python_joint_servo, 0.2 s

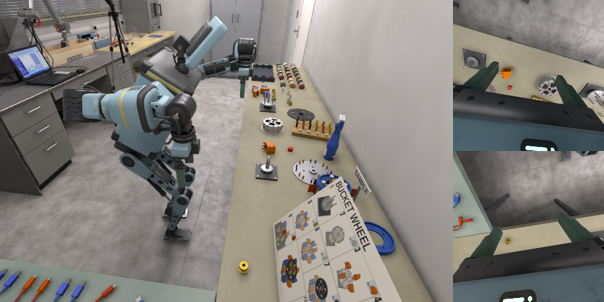R joints 75 125 -37 109 117 -93 -3, 275 -577 239, 0 0 -100, 0 100 0, 110. L joints 135 9 -66 90 106 -115 88, 434 3 299, 0 0 -100, 0 100 0, 110. Torso joints 354. Base. Camera 430 -1133 708, -5 82 -57, 100 8 3
right.servo_j([1.305, 2.180, -0.641, 1.911, 2.044, -1.622, -0.049])
right.gripper.move(0.110)
left.servo_j([2.359, 0.156, -1.153, 1.574, 1.846, -2.011, 1.535])
left.gripper.move(0.110)
torso.move(0.354)
base.move(0.000, 0.000, 0.000)

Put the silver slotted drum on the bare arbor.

right.servo_j([1.307, 2.182, -0.644, 1.912, 2.045, -1.622, -0.051])
left.servo_j([2.360, 0.156, -1.153, 1.577, 1.847, -2.011, 1.538])
base.move(0.026, 0.003, -0.025)
